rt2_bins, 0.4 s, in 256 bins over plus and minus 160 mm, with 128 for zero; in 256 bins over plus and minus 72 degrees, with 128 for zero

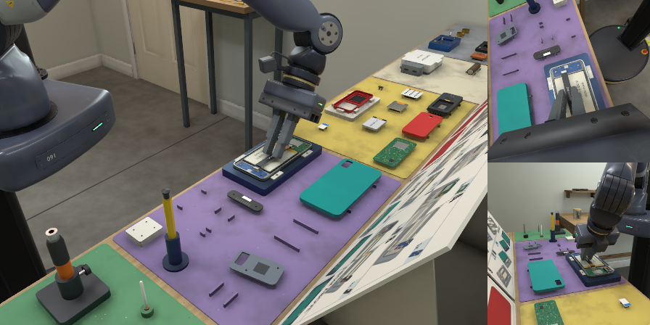R 506 175 40, -17 -52 -84, -95 32 -1, 12. Base. Camera 713 -456 449, -33 77 -55, 92 38 -1

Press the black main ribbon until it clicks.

0 128 128 128 128 128 128 192 128 128 128
